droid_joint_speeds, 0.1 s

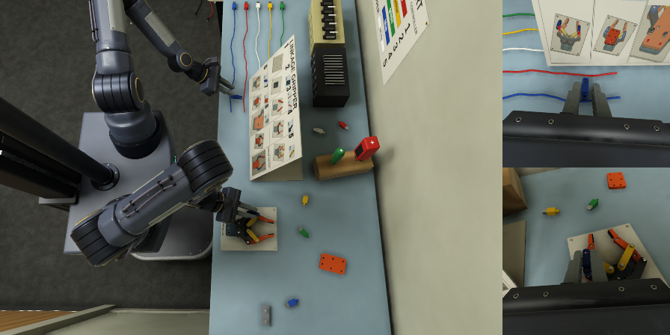R joints -32 73 -9 130 -138 70 3, 431 -107 853, 80 -18 -57, -22 -97 0, 12. L joints 95 51 45 133 -11 -23 105, 360 363 853, 70 -9 -71, -12 -99 0, 17. Torso joints 577. Base. Camera 431 -277 1917, 0 30 -96, 100 -3 -1

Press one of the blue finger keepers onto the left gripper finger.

[0.00, 0.00, 0.00, 0.00, 0.00, 0.00, 0.00, 1.00, 0.00, 0.00, 0.00, 0.00, 0.00, 0.00, 0.00, 0.84, 0.000, 0.000, 0.000, 0.00]
